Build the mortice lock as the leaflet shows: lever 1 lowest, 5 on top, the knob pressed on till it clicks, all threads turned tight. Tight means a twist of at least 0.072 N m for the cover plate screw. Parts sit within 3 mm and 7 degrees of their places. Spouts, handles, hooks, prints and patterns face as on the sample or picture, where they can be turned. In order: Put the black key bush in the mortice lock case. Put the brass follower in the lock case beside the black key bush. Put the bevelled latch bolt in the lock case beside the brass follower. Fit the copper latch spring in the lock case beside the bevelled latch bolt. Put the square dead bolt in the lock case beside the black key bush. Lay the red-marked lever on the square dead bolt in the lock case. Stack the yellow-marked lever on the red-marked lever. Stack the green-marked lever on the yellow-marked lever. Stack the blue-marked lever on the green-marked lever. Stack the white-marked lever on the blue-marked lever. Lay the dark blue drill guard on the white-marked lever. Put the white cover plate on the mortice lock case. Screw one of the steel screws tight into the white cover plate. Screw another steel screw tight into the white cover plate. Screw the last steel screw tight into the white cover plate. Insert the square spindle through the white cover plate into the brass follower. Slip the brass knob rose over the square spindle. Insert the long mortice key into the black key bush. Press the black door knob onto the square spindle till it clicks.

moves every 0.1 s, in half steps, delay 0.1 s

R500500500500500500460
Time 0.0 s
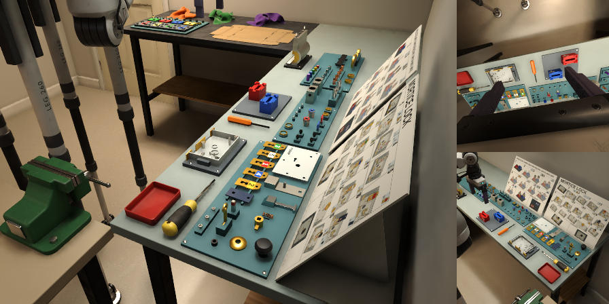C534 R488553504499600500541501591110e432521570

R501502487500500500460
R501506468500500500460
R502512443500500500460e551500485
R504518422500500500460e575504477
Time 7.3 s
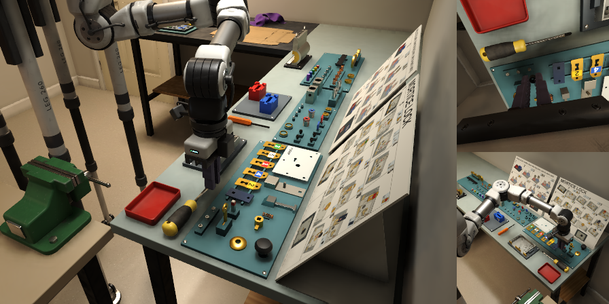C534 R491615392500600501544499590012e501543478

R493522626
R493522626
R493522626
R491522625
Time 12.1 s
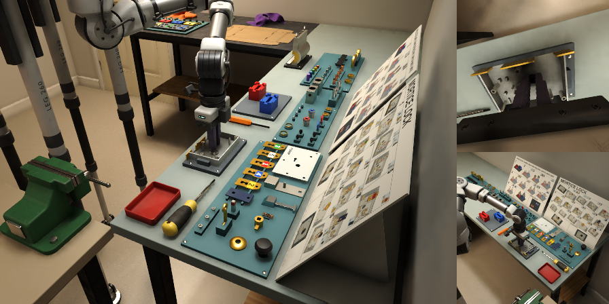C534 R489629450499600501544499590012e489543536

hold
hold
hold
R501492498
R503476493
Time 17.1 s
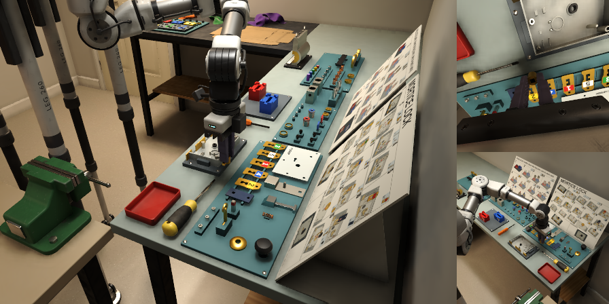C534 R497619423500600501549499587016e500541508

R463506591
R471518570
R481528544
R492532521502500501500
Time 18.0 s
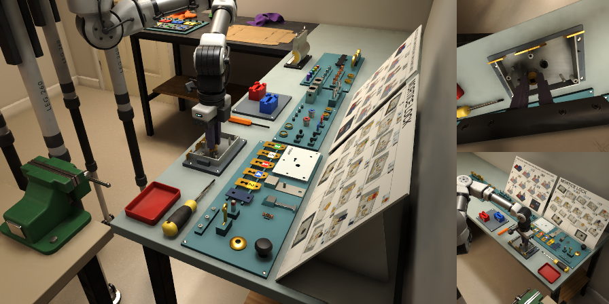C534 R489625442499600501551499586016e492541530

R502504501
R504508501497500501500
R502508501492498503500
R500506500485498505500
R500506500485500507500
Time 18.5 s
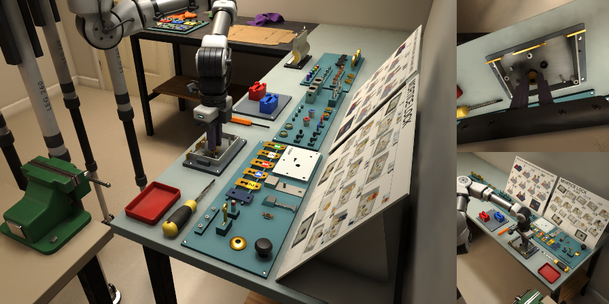C534 R490626442498600499550502586016e492543531

R500506500485500507500
R501504503490500505500
R503502503497500501500
R501500503508500497500
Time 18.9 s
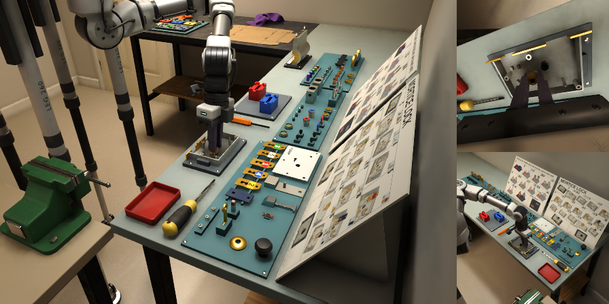C534 R490627442493599488550514586016e488548538

R500500500516500491500
R501502498518500492500
R501502498515500493500
R501502498
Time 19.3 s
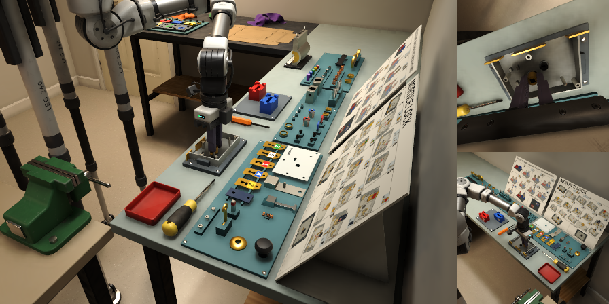C534 R490627442498600497550504586016e491544532

R500502500503500499500
hold
R500502500
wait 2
R500502500500500500512
hold
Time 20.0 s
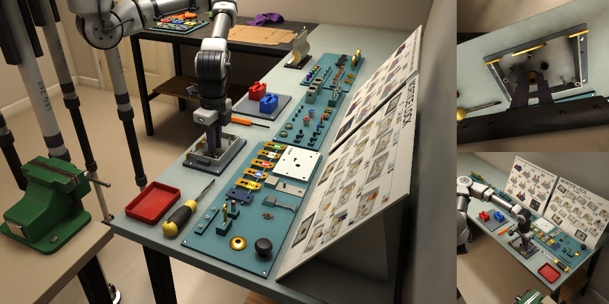C534 R490628442499600501550500587016e493543529

hold
hold
R500494500
R500482500
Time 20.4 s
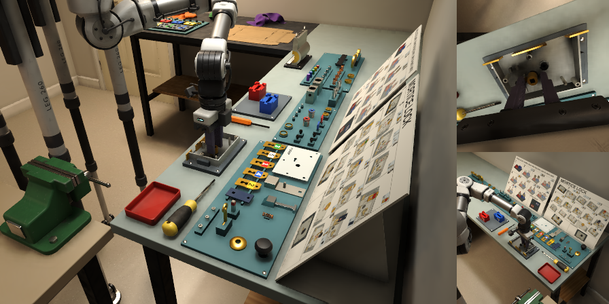C534 R490628442499600501550500587028e493543529

R505474491
R514476480
R528484461
R540490445500498500500
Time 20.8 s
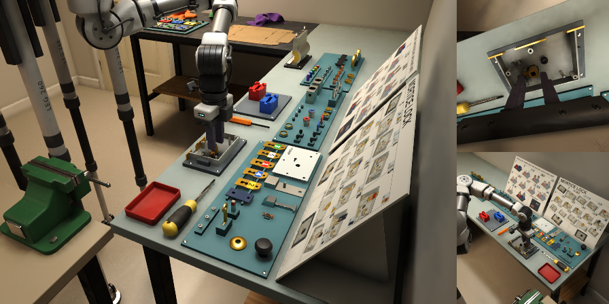C534 R491623440499600501550500587028e493541528

R551494427500494500500
R560498416500492500500
R565500409500492500500
R567500408500490500500
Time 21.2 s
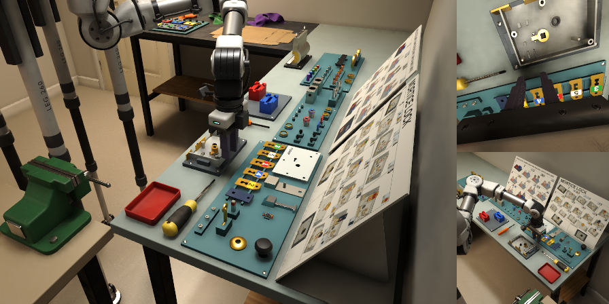C534 R502622425499600501547499588028e498542514

R567500408498490499500
R567502408499490497500
R562504416501492498500
R553508428
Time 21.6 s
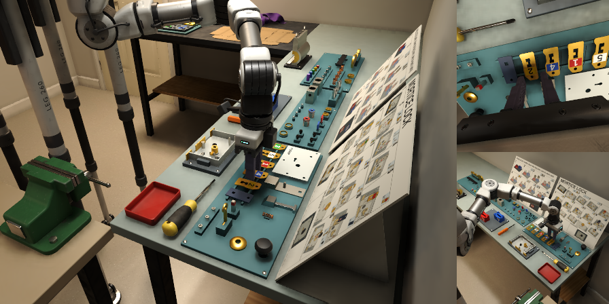C534 R516622405499600501541499591028e502546493

R540514445498498499500
R526518465
R515514482
R507508494
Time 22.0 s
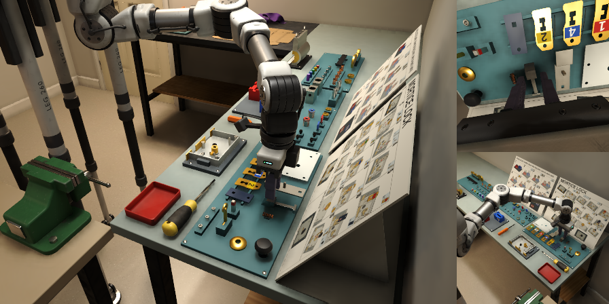C534 R524625393498600502539499592028e502550479

hold
R500500500
hold
R500504500
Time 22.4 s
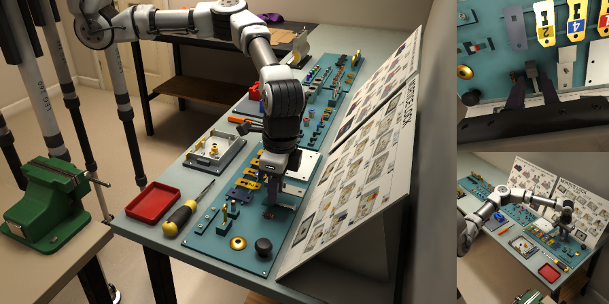C534 R525626392499600501539499592028e502551478

R500514500
R500520500
R500518500
R500512500
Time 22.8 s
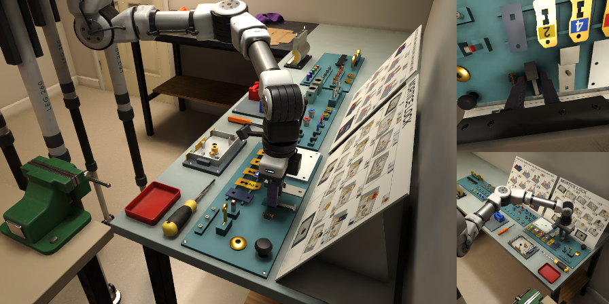C534 R525629392499600501539499592028e502552478

R500506500
hold
hold
R500500500501500498472
hold
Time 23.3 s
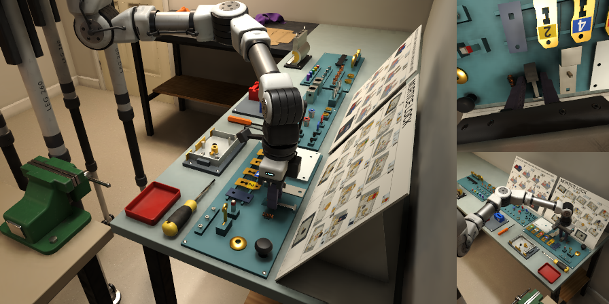C534 R525630392499600501539499592028e502553478

R498500499500500500500
hold
R500498500
R499488502
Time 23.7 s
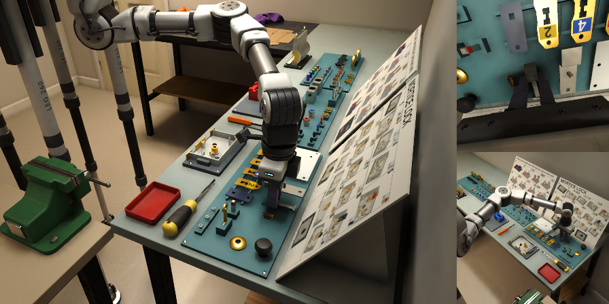C534 R525630392500600502538499592019e502553478

R495476507
R482468519
R466464532
R448470553
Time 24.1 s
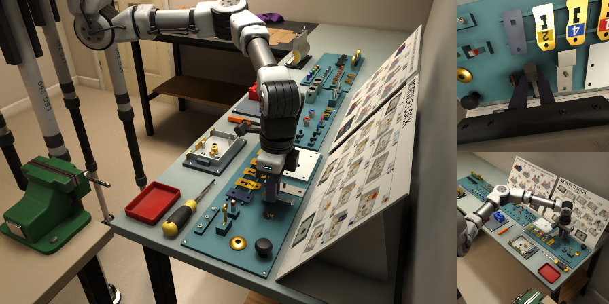C534 R523626394500600501539499592019e502550481

R433480569500502500500
R423488578
R417492582501504503500
R414496585501504503500
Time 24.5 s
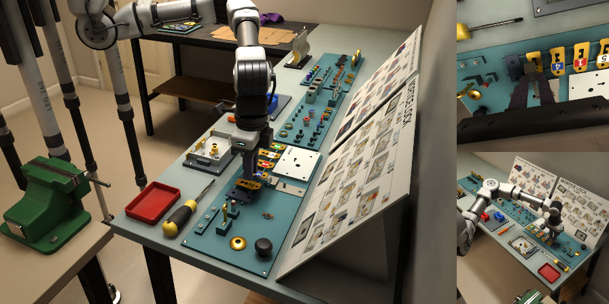C534 R510621408501600501539499592019e502544497

R416496586502504501500
R417496584502504501500
R420496581
R431500570499502502500e475494565
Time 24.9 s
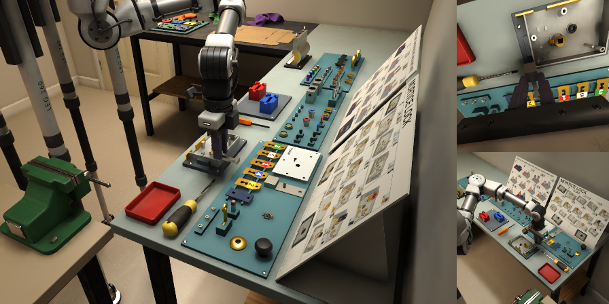C534 R492620426500600501542499591019e498540514

R444506558e479502556
R461514541
R476516525
R488510510
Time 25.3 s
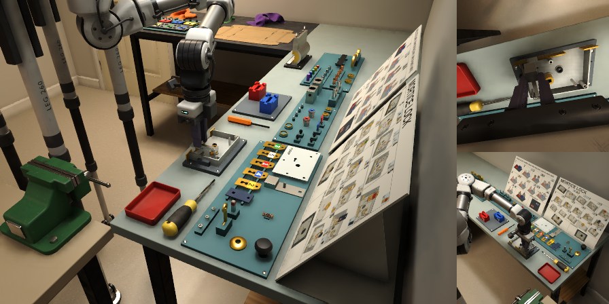C534 R480621439500600500543500590019e493539526

R497504503
hold
hold
R502500501505500498500
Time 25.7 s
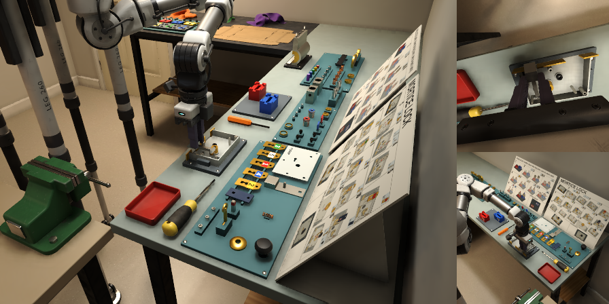C534 R479622440500600501543500590019e493540527

R504502501510500495500
R504504500511500493500
R501504498510500495500
R499502497
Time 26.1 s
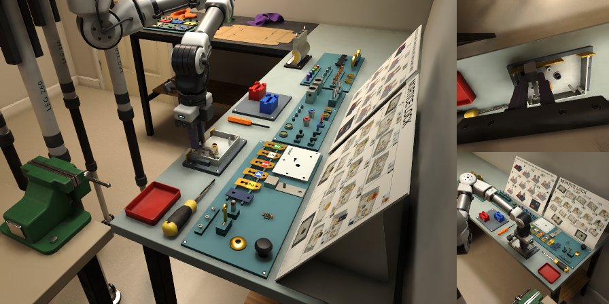C534 R479623440503600506543493590019e495538523

R499502497
R498502499495500502500
R500502500490500505500
R500502500490500505500
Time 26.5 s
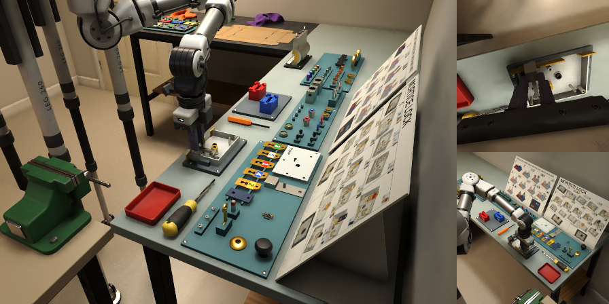C534 R479623440503600508543492590019e495538521

R500504500490500503500
R500504500495500502500
hold
hold
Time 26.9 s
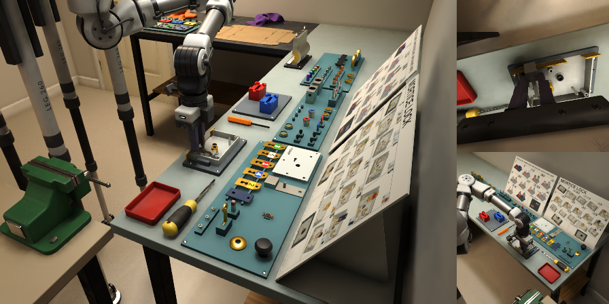C534 R479624440500600501543499590019e494540526

hold
R500504500
R500508500
R500510500
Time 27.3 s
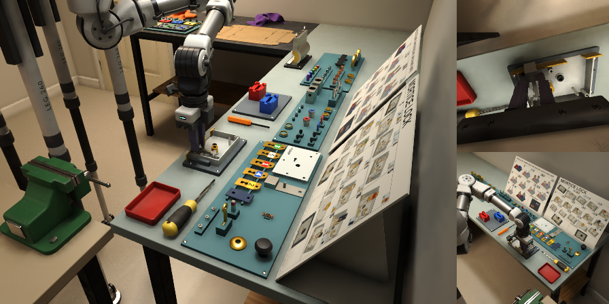C534 R479625440500600501543499590019e494540526

R500510500
R500508500
R500508500
R500506500
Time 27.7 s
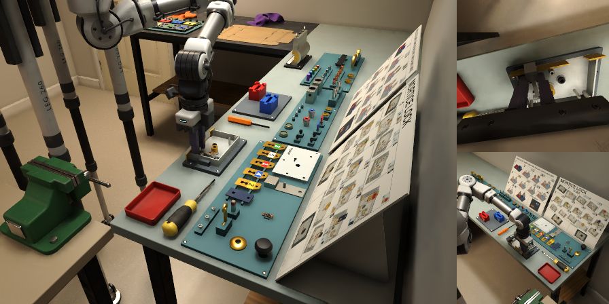C534 R479627440500600501543499590019e494542525

R497506501
R497504501
R497504501
hold
